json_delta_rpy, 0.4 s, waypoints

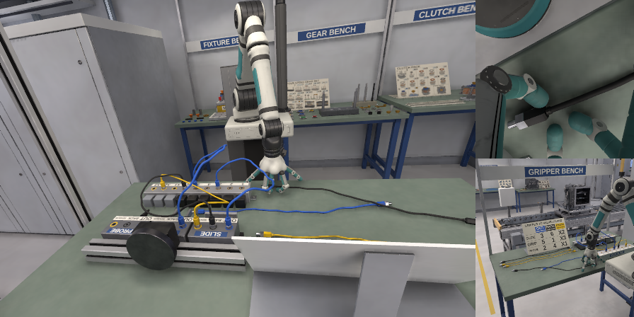R 417 105 0, 0 0 -100, 100 10 0, 31, tips 0 -24 133, 113 -37 129, 14 19 132, -14 19 132, -113 -36 129. Base. Camera 1152 87 473, -90 -14 -41, -10 99 -11

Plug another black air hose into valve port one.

{"arm": {"position": {"x": 0.0, "y": -0.1, "z": 0.0}, "rotation": {"roll": 0.0, "pitch": 0.0, "yaw": -0.1}, "grip": 0.12, "thumb": {"thumb_x": 0.0, "thumb_y": 7.1, "thumb_z": 0.0}, "index": {"index_x": 0.7, "index_y": 0.5, "index_z": -0.2}, "middle": {"middle_x": -3.9, "middle_y": -5.1, "middle_z": 0.1}, "ring": {"ring_x": 3.9, "ring_y": -5.2, "ring_z": 0.1}, "little": {"little_x": 0.6, "little_y": 0.3, "little_z": -0.3}}}
